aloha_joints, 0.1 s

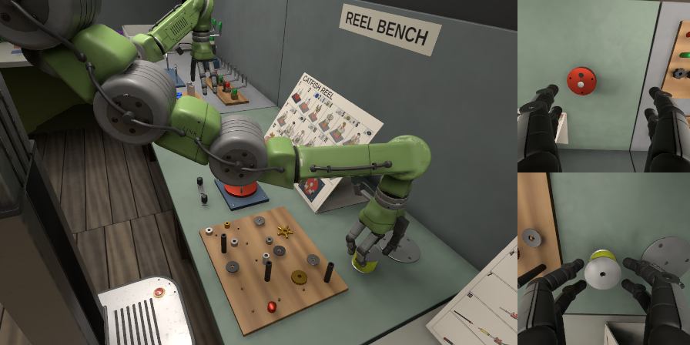R joints 21 35 15 45 142 115 118, 600 -393 51, 0 0 -100, 100 5 0, 55, tips 18 -36 147, 18 36 147, -18 36 146, -18 -36 147. L joints 26 -19 85 51 110 159 -5, 445 372 199, 0 0 -100, -1 100 0, 126, tips 18 74 147, 18 -74 147, -18 -74 147, -18 74 147. Torso joints 773. Base. Camera 140 -701 588, 38 73 -57, 90 -42 6
[0.452, -0.336, 1.488, 0.892, 1.928, 2.778, -0.085, 1.00, 0.018, 0.074, 0.147, 0.018, -0.074, 0.147, -0.018, -0.074, 0.147, -0.018, 0.074, 0.147, 0.363, 0.604, 0.254, 0.785, 2.476, 2.015, 2.055, 0.44, 0.018, -0.036, 0.147, 0.018, 0.036, 0.147, -0.018, 0.036, 0.146, -0.018, -0.036, 0.147, 0.773, 0.000, 0.000, 0.000]

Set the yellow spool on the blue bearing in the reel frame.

[0.452, -0.337, 1.488, 0.892, 1.928, 2.778, -0.086, 1.00, 0.018, 0.074, 0.147, 0.018, -0.074, 0.147, -0.018, -0.074, 0.147, -0.018, 0.074, 0.147, 0.364, 0.608, 0.234, 0.781, 2.496, 1.978, 2.073, 0.44, 0.018, -0.036, 0.147, 0.018, 0.036, 0.147, -0.018, 0.036, 0.147, -0.018, -0.036, 0.147, 0.773, 0.000, 0.000, 0.000]
